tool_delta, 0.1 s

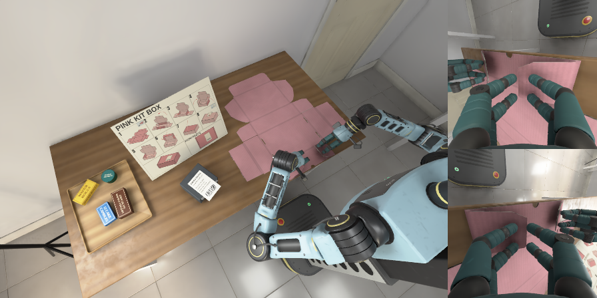R 472 850 397, -52 80 -30, -69 -60 -39, 13, tips 18 -15 131, 19 14 131, -19 14 130, -19 -14 130. L 343 850 327, 53 80 29, -70 60 -38, 17, tips 19 17 131, 19 -16 131, -19 -16 131, -19 16 131. Base. Camera 898, 1 91 42, 100 -1 0

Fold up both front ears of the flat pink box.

R499487512519499500503t500498501i500501500m500501500r500498501 L500512513481499499501t500501500i500499500m500499500r500501501 B500500500
